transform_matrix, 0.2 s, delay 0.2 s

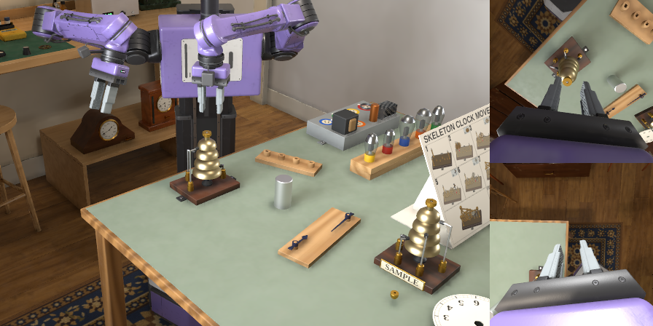R 494 -338 259, 29 -29 -91, -72 -70 0, 34. L 500 -42 249, 1 0 -100, 32 95 0, 38. Base. Camera 2053 -203 917, -87 15 -47, 15 99 3
right matrix: 0.636 -0.717 0.287 0.494 -0.656 -0.697 -0.290 -0.338 0.408 -0.004 -0.913 0.259; gripper: 0.034
left matrix: -0.949 0.316 0.006 0.500 0.316 0.949 0.000 -0.042 -0.006 0.001 -1.000 0.249; gripper: 0.038
base: 0.000 0.000 0.000

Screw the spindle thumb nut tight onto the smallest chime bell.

right matrix: 0.636 -0.717 0.287 0.495 -0.656 -0.697 -0.290 -0.338 0.407 -0.004 -0.913 0.259
left matrix: -0.952 0.307 0.006 0.480 0.307 0.952 -0.007 -0.026 -0.008 -0.005 -1.000 0.287; gripper: 0.080
